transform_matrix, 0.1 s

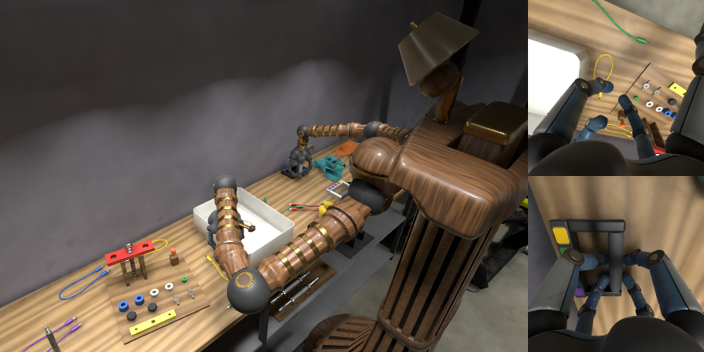R 840 -391 18, 0 0 -100, -71 70 0, 41, tips 0 -30 179, 30 0 179, 0 30 179, -31 0 179. L 492 458 198, 0 0 -100, -89 45 0, 162, tips 0 147 155, 20 0 178, 0 -34 132, -20 0 179. Base. Camera -285 1081 1170, 58 -61 -54, -70 -72 5
right matrix: -0.703 -0.711 0.002 0.840 -0.711 0.703 0.005 -0.391 -0.005 0.002 -1.000 0.018; gripper: 0.041; thumb: 0.000 -0.030 0.179; index: 0.030 0.000 0.179; middle: 0.000 0.030 0.179; ring: -0.031 0.000 0.179
left matrix: -0.448 -0.894 -0.002 0.492 -0.894 0.448 0.000 0.458 0.001 0.002 -1.000 0.198; gripper: 0.162; thumb: 0.000 0.147 0.155; index: 0.020 0.000 0.178; middle: 0.000 -0.034 0.132; ring: -0.020 0.000 0.179
base: 0.000 0.000 0.000

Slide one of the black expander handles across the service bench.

right matrix: -0.702 -0.712 0.000 0.840 -0.712 0.702 0.003 -0.391 -0.002 0.002 -1.000 0.015; gripper: 0.000; thumb: 0.000 -0.003 0.163; index: -0.006 0.000 0.156; middle: 0.000 -0.009 0.154; ring: 0.008 0.000 0.154
left matrix: -0.448 -0.894 -0.002 0.493 -0.894 0.448 0.001 0.458 0.000 0.003 -1.000 0.198; thumb: 0.000 0.148 0.154; index: 0.020 0.000 0.179
